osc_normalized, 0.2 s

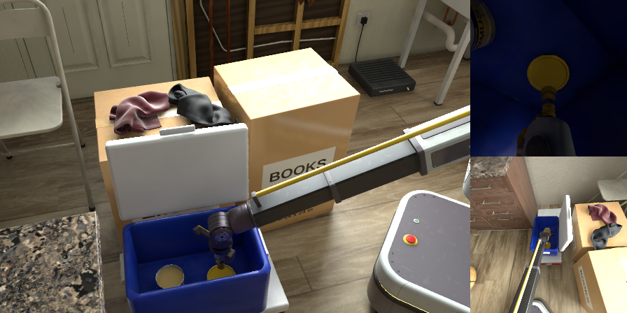R 697 505 314, 0 0 -100, 7 -100 0, 40. Camera 281 1187 1496, 36 -65 -67, -87 -49 1

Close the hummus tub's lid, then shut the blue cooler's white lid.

[-0.001, 0.000, -0.172, 0.000, 0.000, 0.000, -1.00]
